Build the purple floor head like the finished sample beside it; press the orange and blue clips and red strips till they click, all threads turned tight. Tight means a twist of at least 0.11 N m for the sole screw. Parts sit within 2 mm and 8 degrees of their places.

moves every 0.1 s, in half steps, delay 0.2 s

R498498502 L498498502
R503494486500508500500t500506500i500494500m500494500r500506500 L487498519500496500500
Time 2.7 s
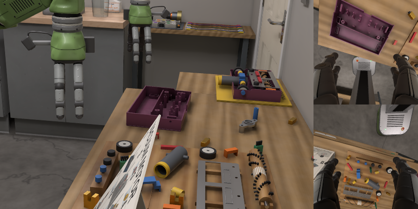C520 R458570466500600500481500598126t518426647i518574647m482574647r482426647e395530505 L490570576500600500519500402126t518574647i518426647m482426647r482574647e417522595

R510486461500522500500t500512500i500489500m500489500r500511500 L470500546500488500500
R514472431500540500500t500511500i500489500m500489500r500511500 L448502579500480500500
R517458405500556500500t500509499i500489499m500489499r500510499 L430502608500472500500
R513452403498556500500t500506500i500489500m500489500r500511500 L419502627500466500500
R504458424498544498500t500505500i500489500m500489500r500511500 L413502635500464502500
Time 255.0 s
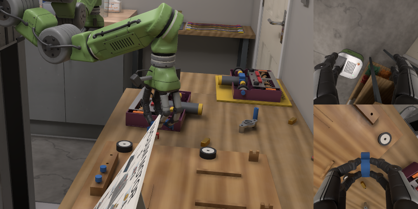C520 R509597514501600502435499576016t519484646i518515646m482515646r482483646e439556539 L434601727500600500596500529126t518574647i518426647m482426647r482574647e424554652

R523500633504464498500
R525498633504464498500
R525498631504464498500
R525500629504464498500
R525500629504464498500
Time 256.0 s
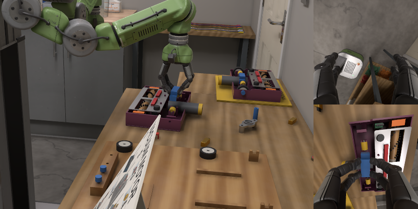C520 R521598581500600504402499522015t519484646i518515646m482515646r482483646e449555558 L434601727500600500596500529126t518574647i518426647m482426647r482574647e424554652

R500498498502500498500
hold
R498502498
R498520498500498498500
R496536498498498498500
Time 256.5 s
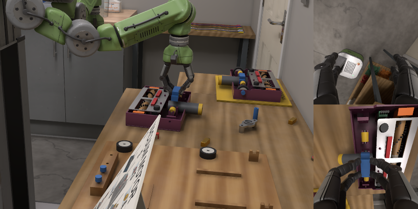C520 R521599583501600506402500519015t519484646i518515646m482515646r482483646e449556558 L434601727500600500596500529126t518574647i518426647m482426647r482574647e424554652

R496530498498498498500
R498514498
R498504498
hold
R498498500
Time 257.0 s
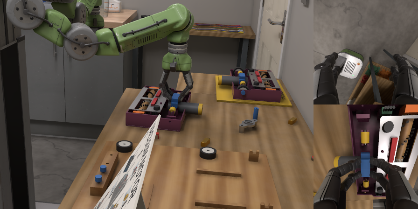C520 R521606583502600505402501518015t519484646i518515646m482515646r482483646e448558558 L434601727500600500596500529126t518574647i518426647m482426647r482574647e424554652

R498500502
R498500502
hold
R498500500
R498502500498500500500
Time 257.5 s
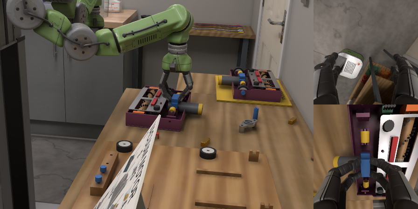C520 R521606583502600505402501518015t519484646i518515646m482515646r482483646e448558558 L434601727500600500596500529126t518574647i518426647m482426647r482574647e424554652

R498506502492500500500
R498508504490500501500
R498504502492500500500
hold
hold
R500500500t500516492i500478489m500479490r500522490
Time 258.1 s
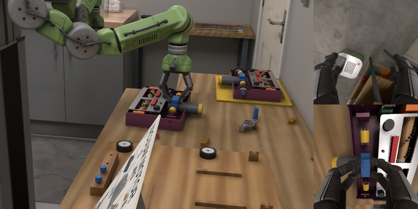C520 R521607584502600498402502518015t519484646i518515646m482515646r482483646e449558560 L434601727500600500596500529126t518574647i518426647m482426647r482574647e424554652

R500502500t500506498i500492498m500492498r500508498
Rt500499500i500500501m500501500r500499500
R498502498t500498500i500501500r500499500
Rt500498500i500501500m500501500r500498500
Rt500498500i500502499m500502500r500498500
hold
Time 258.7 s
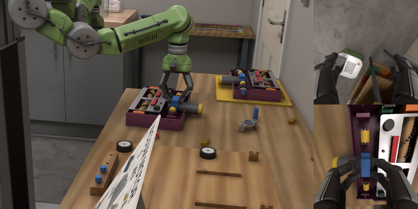C520 R521607584502600498402502518020t519481646i518518647m482517646r482481646e449558560 L434601727500600500596500529126t518574647i518426647m482426647r482574647e424554652

hold
Ri500502500m500502500
Rt500499500m500502500
Rr500499500
R498496496i500501500
Rm500501500
hold
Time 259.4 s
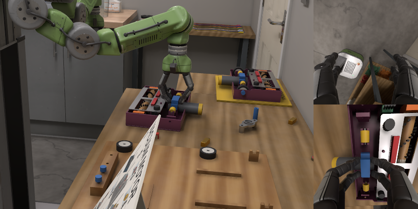C520 R521608584502600498402502518025t519479646i518520646m482521646r482479646e449558559 L434601727500600500596500529126t518574647i518426647m482426647r482574647e424554652

hold
R498494498
R498488498
R498480498
R498474500
R498482500
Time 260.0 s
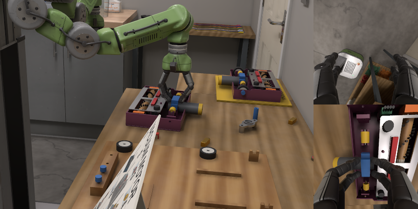C520 R521606584502600498402502518026t519479646i518521646m482521646r482479646e449557559 L434601727500600500596500529126t518574647i518426647m482426647r482574647e424554652

R498494498500500502500
hold
hold
R498490498502500500500t500502500i500498500m500498500r500502500
R498482498504502502500t500508500i500493500m500492500r500508500
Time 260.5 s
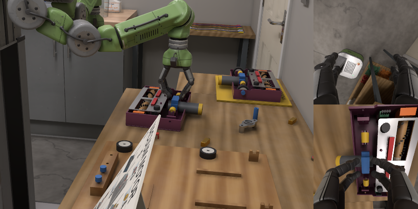C520 R521603584501600498402501518026t519479646i518521646m482521646r482479646e449556560 L434601727500600500596500529126t518574647i518426647m482426647r482574647e424554652

R498486496t500504500i500498500m500497500r500503500
R498494498t500506498i500491497m500491497r500509497
Rt500501500i500499500m500499500r500501500
Rt500503501i500497501m500497501r500503501
Ri500499502m500499502
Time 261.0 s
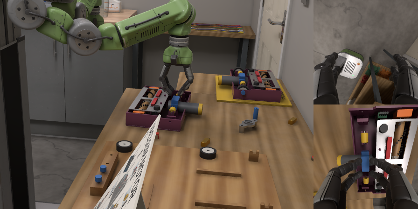C520 R521601584500600500402500519013t519486645i518514645m482514645r482486645e450555559 L434601727500600500596500529126t518574647i518426647m482426647r482574647e424554652

Rt500503501i500497501m500496501r500503501
Rt500505498i500494498m500494498r500506498
R498500498t500502500i500498500m500498500r500502500
R498508498i500499500r500501500
R498518498m500501501
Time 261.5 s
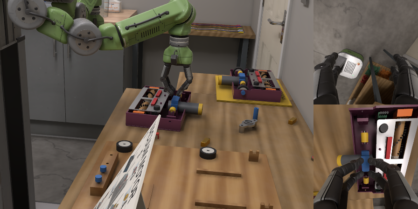C520 R521601584500600500402500519004t519490646i518511646m482510646r482490646e450555559 L434601727500600500596500529126t518574647i518426647m482426647r482574647e424554652

R498524498
R498524498
R498524498
R496532498
R498536498
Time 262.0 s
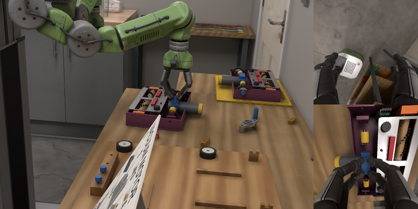C520 R521604584501600500402500519005t519490647i518511646m482511646r482489646e450557559 L434601727500600500596500529126t518574647i518426647m482426647r482574647e424554652

R498538498m500499501
Ri500499502
R498536498r500500501
R498522498
R498506498t499500499
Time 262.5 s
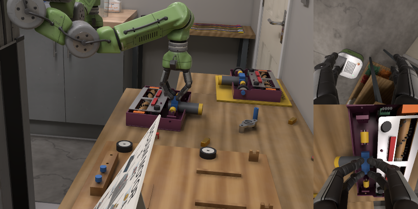C520 R521605584501600501402501519005t519490647i518511645m482511646r482489646e450557559 L433601727500600500596500529126t518574647i518426647m482426647r482574647e424554652

R498488498t499500499i500500502r500501501
R498474498m500500501
R498474498
Ri500500499
Rm500500499
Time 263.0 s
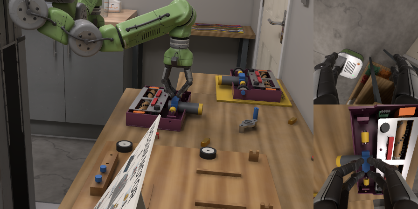C520 R522601584500600500402500519005t518489646i518510648m482510647r482490647e450555559 L435601727500600500596500529126t518574647i518426647m482426647r482574647e424554652

hold
hold
hold
hold
hold
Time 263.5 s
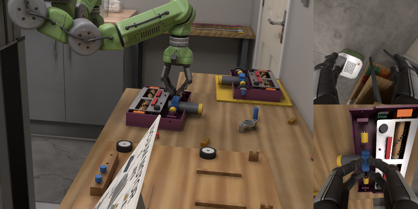C520 R521601584500600500402500519005t518489646i518510647m482510646r482490647e450555559 L434601727500600500596500529126t518574647i518426647m482426647r482574647e424554652

R498498500
hold
R500500498
hold
R501494488494498498500t501494500i500506500m500506500r500494499
R504482468482494499500t501489500i500512500m500512500r500488499
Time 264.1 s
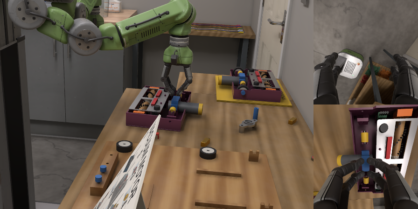C520 R522601584500600500402500519005t518489646i518510647m482510646r482490647e450555559 L434601727500600500596500529126t518574647i518426647m482426647r482574647e424554652

R511480439468492498500t500484501i500516500m500517501r500483500
R519490407456490496500t500483500i500518500m500518500r500481500
R524498387450488497500t500486500i500516500m500515500r500484500
R526500378446488499500t500491500r500490500
R528500378444488501500m500505500
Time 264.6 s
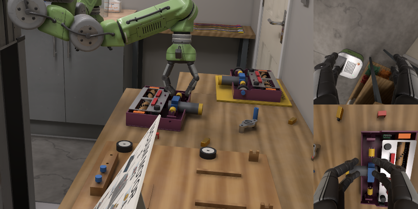C520 R525598567503597474401506511041t518471647i518528647m482528647r482472647e452551559 L434601727500600500596500529126t518574647i518426647m482426647r482574647e424554652

R526502378444488501500i500502500
R525504376444488501500
R525504376444488501500
R526504378446490503500
R526504378446492503500
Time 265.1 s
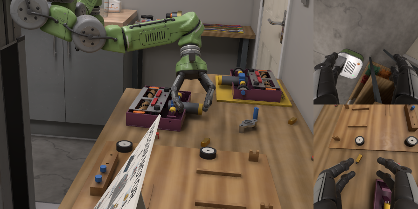C520 R534598534507573432400507497055t518465647i518535647m482535647r482465647e454553557 L434601727500600500596500529126t518574647i518426647m482426647r482574647e424554652

R523508397452492503500
R514518427462494504500
R508518458476496501500
R501510480
hold
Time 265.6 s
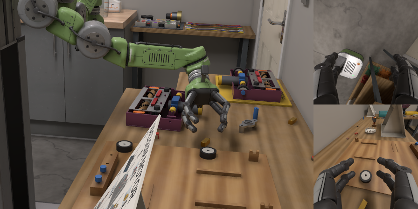C520 R540600508510540409401500489055t518465647i518535647m482535647r482465647e460556554 L434601727500600500596500529126t518574647i518426647m482426647r482574647e424554652

hold
hold
hold
R500526500
R500550500500500502500
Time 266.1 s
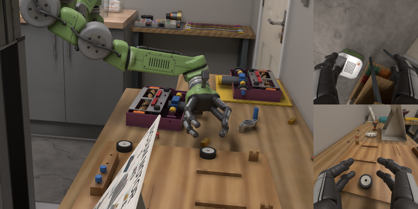C520 R540600507511538408401500489055t518465647i518535647m482535647r482465647e459556554 L434601727500600500596500529126t518574647i518426647m482426647r482574647e424554652

R500558500
R498550500
R496530500
hold
hold
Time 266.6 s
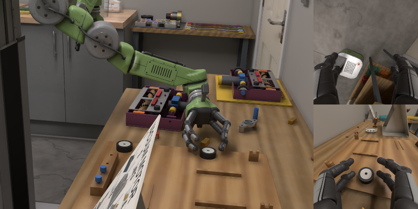C520 R540612507510537408401499489055t518465647i518535647m482535647r482465647e465555554 L434601727500600500596500529126t518574647i518426647m482426647r482574647e424554652

hold
R500500498t500503500i500497500m500497500r500503500
R500502498t500509500i500491500m500492500r500509500
Rt500512500i500488500m500488500r500512500
Rt500509500i500491500m500492500r500509500
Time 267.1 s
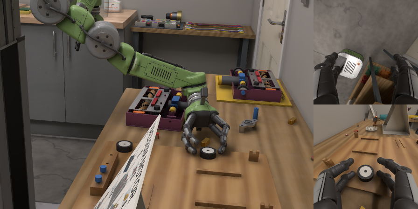C520 R540613507510538408401499489052t518466647i518534647m482534647r482466647e465555554 L434601727500600500596500529126t518574647i518426647m482426647r482574647e424554652

Rt500506499i500491498m500491498r500509498
R498496500t500511496i500483494m500480493r500520493
R498478500t500518492i500473488m500469487r500531487
R498458498t500516493i500476489m500467486r500533486
R498448498t500509496i500487494
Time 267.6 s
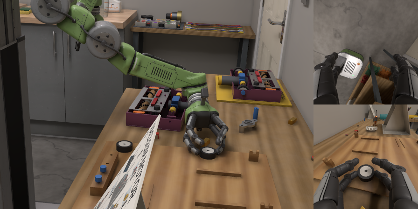C520 R540612507510538408401499489017t518482644i518515643m482527646r482473647e464555554 L434601727500600500596500529126t518574647i518426647m482426647r482574647e424554652

R496446498502500500500t500500501i500500501m500473490r500527490
R494446494512502497500t500494503i500509505m500482495r500518495
R487448485528504497500t500487504i500518506m500493498r500507498
R468460464558506495500t500490504i500516507m500494500r500507500
R447476443584508494500t500494503m500492500r500508500
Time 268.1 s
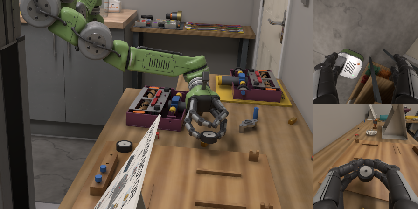C520 R540599506510544411401501489003t518488643i518507641m482527646r482473647e457556552 L434601727500600500596500529126t518574647i518426647m482426647r482574647e424554652

R434484429596510495500m500490500r500510500
R432490426600512497500m500489499r500511499
R432496426600514499500i500501500m500488498r500512497
R434500423600514501500m500487497r500514497
R434504425598514505500m500486497r500515496
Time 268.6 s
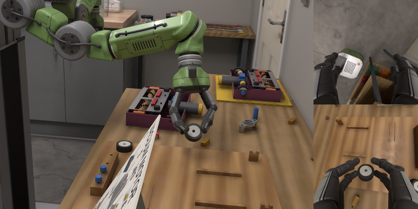C520 R525595492508595468400509502025t518479646i518520647m482527648r482473649e449551532 L434601727500600500596500529126t518574647i518426647m482426647r482574647e424554652

R438506429595514507500m500485496r500516495
R451514447577512508500m500483496r500517495e526434378
R466518466554508505500m500482495e523446407
R481512485528504503500m500481495r500518494
Rm500480494r500519494
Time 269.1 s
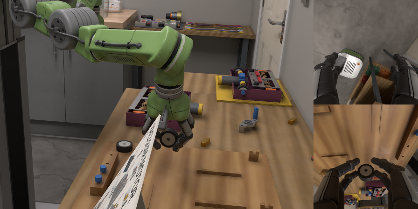C520 R510598477503588547401495516026t518479646i518521646m482527648r482473648e455535501 L434601727500600500596500529126t518574647i518426647m482426647r482574647e424554652

Rm500479493r500520493
Rm500478493r500521493
Rm500477492r500522492
Rm500476492r500523492
R498500502m500475491r500524491
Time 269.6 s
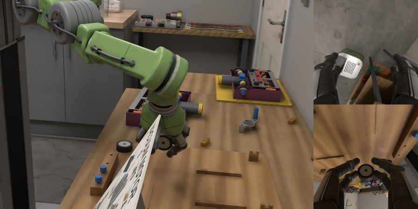C520 R509599476503585553402493517026t518479646i518521646m482527648r482473648e455534499 L434601727500600500596500529126t518574647i518426647m482426647r482574647e424554652

Rr500525491
Rm500474490r500526490
Rm500473490r500527490
Rm500472489r500528489
Rm500471489
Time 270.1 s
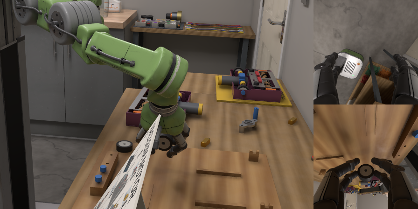C520 R509599476503585553402493517026t518479646i518521646m482526648r482473648e455534499 L434601727500600500596500529126t518574647i518426647m482426647r482574647e424554652

Rr500529488 B500503500
Rm500470488r500530488 B500511500
R498498504m500469487r500531487 B500522500
Rm500468487r500532487 B500532500
Rm500467486r500533486 B500542500
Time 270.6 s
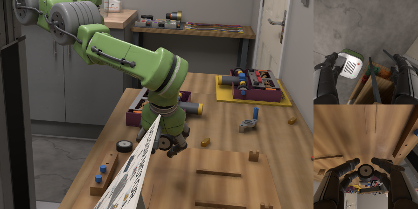C520 R509600480503584554402493517026t518479646i518521646m482526648r482474648e456534505 L435600730500600501596500529126t518574647i518426647m482426647r482574647e424554657

Rr500534486 B501550500
Rm500466485r500534485 B501556500
Rm500465484r500535484 B500559500
Rm500464484r500536484 B500560500
Rr500537483 B501558500
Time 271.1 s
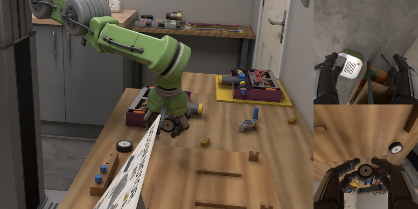C520 R513599510503585553402493517026t518479646i518521646m482526647r482474647e459534533 L438601760500600500596500529126t518574647i518426647m482426647r482574647e428554686

Rm500463483r500538483 B501555500
Rm500462482r500538482 B500550499
Rr500539482 B500543499
Rm500461481r500540481 B500535500
B500525501
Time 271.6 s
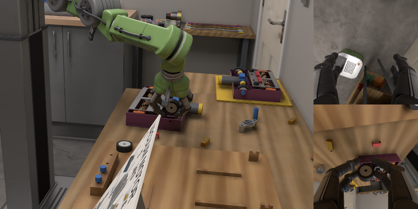C520 R516599540503585553402493517026t518479646i518521646m482526647r482474647e462534562 L442601790500600500596500529126t518574647i518426647m482426647r482574647e431554715

Rm500460481r500541481 B500513500
hold
hold
hold
hold
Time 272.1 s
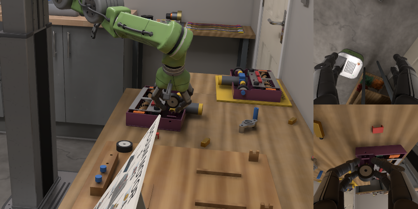C520 R517599546503585553402493517026t518479646i518521646m482526647r482474647e463534569 L442601796500600500596500529126t518574647i518426647m482426647r482574647e432554721

hold
hold
hold
hold
hold
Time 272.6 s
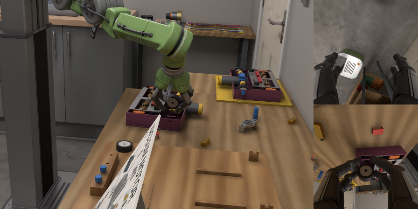C520 R517599546503585553402493517026t518479646i518521646m482526647r482474647e463534569 L442601796500600500596500529126t518574647i518426647m482426647r482574647e432554722

hold
hold
hold
R496512504
R494528506
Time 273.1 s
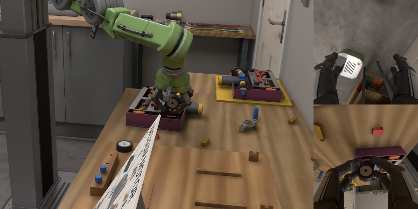C520 R517599546503585553402493517026t518479646i518521646m482526647r482474647e463534569 L442601796500600500596500529126t518574647i518426647m482426647r482574647e432554722

R494534506
R496530504
R496520502
R498510502
hold
